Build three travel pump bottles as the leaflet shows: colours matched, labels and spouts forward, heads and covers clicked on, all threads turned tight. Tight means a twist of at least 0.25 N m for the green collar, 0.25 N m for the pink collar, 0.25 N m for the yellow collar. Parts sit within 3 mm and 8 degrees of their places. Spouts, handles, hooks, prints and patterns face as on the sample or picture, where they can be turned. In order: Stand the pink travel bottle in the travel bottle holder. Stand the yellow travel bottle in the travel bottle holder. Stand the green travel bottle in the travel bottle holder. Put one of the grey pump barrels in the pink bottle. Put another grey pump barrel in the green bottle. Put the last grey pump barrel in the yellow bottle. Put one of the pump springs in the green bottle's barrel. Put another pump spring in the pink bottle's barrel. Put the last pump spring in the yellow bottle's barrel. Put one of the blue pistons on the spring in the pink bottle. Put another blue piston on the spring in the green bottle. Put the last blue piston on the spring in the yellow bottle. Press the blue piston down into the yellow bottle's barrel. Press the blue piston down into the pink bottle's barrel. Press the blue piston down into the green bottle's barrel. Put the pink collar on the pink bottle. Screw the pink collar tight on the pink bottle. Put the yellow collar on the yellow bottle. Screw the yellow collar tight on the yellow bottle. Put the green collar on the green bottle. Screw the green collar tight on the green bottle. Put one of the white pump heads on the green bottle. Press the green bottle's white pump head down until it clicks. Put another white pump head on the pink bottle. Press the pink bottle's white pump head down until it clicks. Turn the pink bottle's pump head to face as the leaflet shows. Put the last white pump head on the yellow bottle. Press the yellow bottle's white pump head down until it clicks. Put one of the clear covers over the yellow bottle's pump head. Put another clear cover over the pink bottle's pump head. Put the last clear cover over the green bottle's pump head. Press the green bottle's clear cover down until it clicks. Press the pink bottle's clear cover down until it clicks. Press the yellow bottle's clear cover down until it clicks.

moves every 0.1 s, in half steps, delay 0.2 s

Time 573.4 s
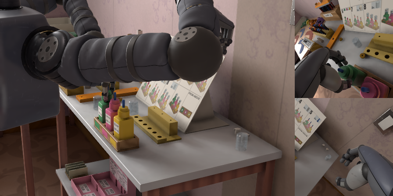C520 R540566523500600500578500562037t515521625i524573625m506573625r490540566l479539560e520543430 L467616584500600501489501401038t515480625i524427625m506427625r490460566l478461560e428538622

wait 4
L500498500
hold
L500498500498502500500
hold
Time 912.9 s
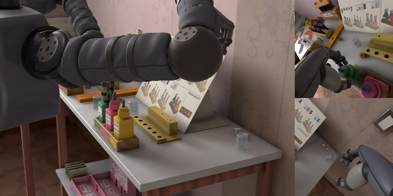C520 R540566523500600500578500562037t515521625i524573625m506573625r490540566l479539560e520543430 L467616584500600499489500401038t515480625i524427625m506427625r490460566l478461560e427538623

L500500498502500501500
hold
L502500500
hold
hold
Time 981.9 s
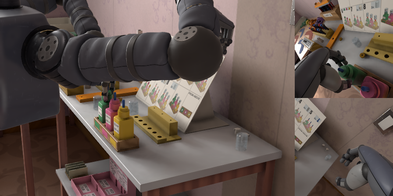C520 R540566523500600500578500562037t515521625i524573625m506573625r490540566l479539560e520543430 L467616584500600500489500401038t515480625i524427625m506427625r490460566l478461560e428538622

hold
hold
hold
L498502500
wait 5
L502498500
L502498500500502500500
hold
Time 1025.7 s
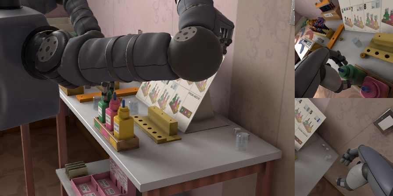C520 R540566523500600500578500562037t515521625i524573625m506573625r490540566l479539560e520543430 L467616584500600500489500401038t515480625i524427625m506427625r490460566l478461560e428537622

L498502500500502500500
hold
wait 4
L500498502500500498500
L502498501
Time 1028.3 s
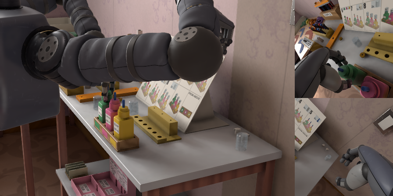C520 R540566523500600500578500562037t515521625i524573625m506573625r490540566l479539560e520543430 L467616584499600499489499401038t515480625i524427625m506427625r490460566l478461560e428538622

hold
L500498500502500500500
L502498501
hold
L500500500
hold
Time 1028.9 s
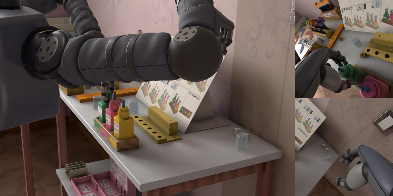C520 R540566523500600500578500562037t515521625i524573625m506573625r490540566l479539560e520543430 L467616584500600500489500401038t515480625i524427625m506427625r490460566l478461560e428538622

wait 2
L500500500500502500500
L498500500
hold
L498498500500500498500
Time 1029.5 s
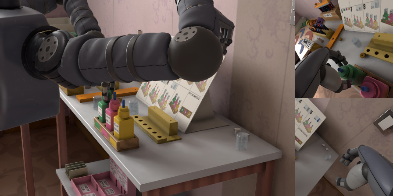C520 R540566523500600500578500562037t515521625i524573625m506573625r490540566l479539560e520543430 L467616584500600500488500401038t515480625i524427625m506427625r490460566l478461560e428538622

hold
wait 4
L500502500
L502502500
hold
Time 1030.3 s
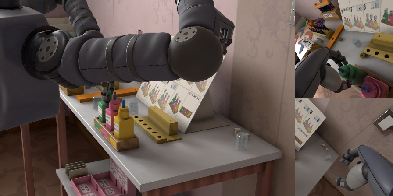C520 R540566523500600500578500562037t515521625i524573625m506573625r490540566l479539560e520543430 L467616584500600500488500401038t515480625i524427625m506427625r490460566l478461560e427537622

hold
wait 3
L498500500500500502500
hold
hold
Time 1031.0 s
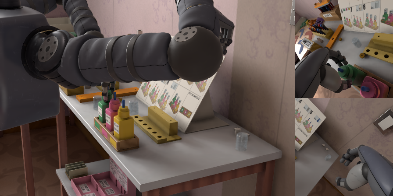C520 R540566523500600500578500562037t515521625i524573625m506573625r490540566l479539560e520543430 L467616584500600500488500401038t515480625i524427625m506427625r490460566l478461560e428538622

L500498500
hold
hold
L500500500500498498500
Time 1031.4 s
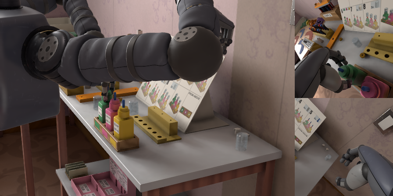C520 R540566523500600500578500562037t515521625i524573625m506573625r490540566l479539560e520543430 L467616584500600500488500401038t515480625i524427625m506427625r490460566l478461560e428538622

hold
hold
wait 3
L498500500498502500500
hold
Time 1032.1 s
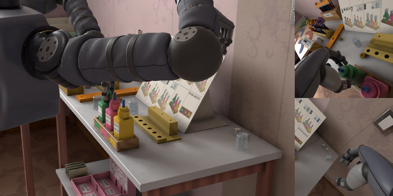C520 R540566523500600500578500562037t515521625i524573625m506573625r490540566l479539560e520543430 L467616584500600500489500401038t515480625i524427625m506427625r490460566l478461560e428538622

L500500500500500500500
hold
hold
hold
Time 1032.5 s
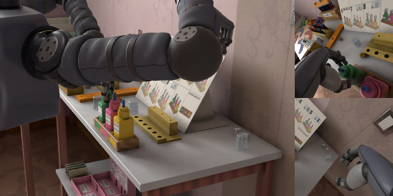C520 R540566523500600500578500562037t515521625i524573625m506573625r490540566l479539560e520543430 L467616584500600499489500401038t515480625i524427625m506427625r490460566l478461560e427538622

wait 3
L500500500502500501500
hold
L500500500500500500500
hold
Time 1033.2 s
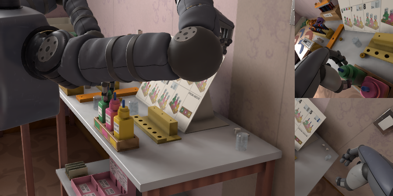C520 R540566523500600500578500562037t515521625i524573625m506573625r490540566l479539560e520543430 L467616584500600500489500401038t515480625i524427625m506427625r490460566l478461560e428538622

hold
hold
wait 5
L498498500498500499500
hold
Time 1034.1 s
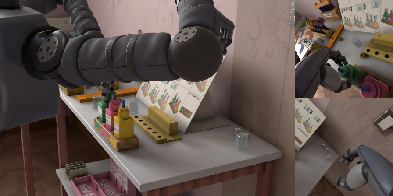C520 R540566523500600500578500562037t515521625i524573625m506573625r490540566l479539560e520543430 L467616584500600500489500401038t515480625i524427625m506427625r490460566l478461560e428538622

hold
hold
hold
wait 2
L500500500502500500500
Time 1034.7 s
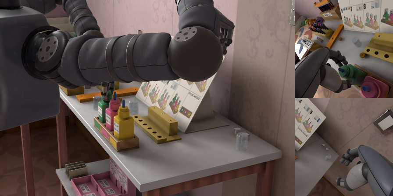C520 R540566523500600500578500562037t515521625i524573625m506573625r490540566l479539560e520543430 L467616584500600499489499401038t515480625i524427625m506427625r490460566l478461560e427538623

L502502500
hold
hold
hold
hold
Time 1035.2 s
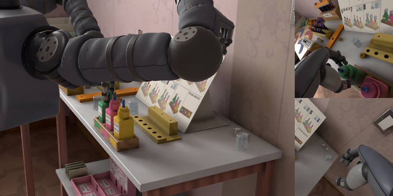C520 R540566523500600500578500562037t515521625i524573625m506573625r490540566l479539560e520543430 L467616584501600500489500401038t515480625i524427625m506427625r490460566l478461560e428538622

L498500500500500502500
hold
L500498500
hold
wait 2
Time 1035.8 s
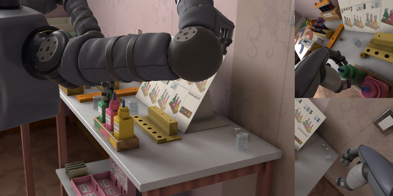C520 R540566523500600500578500562037t515521625i524573625m506573625r490540566l479539560e520543430 L467616584500600500489500401038t515480625i524427625m506427625r490460566l478461560e428538622

hold
hold
hold
L498502500
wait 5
L500498500
L500498498500500498500
hold
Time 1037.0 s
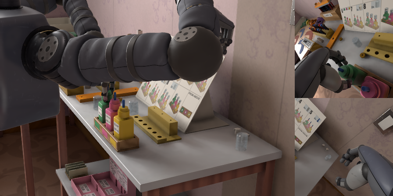C520 R540566523500600500578500562037t515521625i524573625m506573625r490540566l479539560e520543430 L467616584500600500489500401038t515480625i524427625m506427625r490460566l478461560e428538622

L500500500
hold
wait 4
L500500502500500502500
hold
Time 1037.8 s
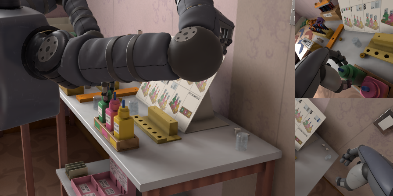C520 R540566523500600500578500562037t515521625i524573625m506573625r490540566l479539560e520543430 L467616584500600500489500401038t515480625i524427625m506427625r490460566l478461560e428538622

L500500500
hold
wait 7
L500500498
L500500498500500498500
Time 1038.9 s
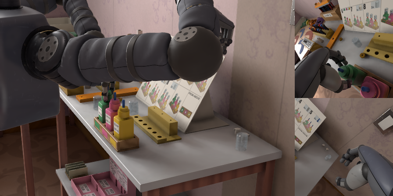C520 R540566523500600500578500562037t515521625i524573625m506573625r490540566l479539560e520543430 L467616584500600500489500401038t515480625i524427625m506427625r490460566l478461560e428538622

hold
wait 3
L498498500
L499498502
hold
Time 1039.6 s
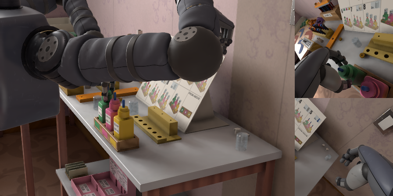C520 R540566523500600500578500562037t515521625i524573625m506573625r490540566l479539560e520543430 L467616584500600500489500401038t515480625i524427625m506427625r490460566l478461560e428538622

hold
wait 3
L500502500500500502500
hold
hold
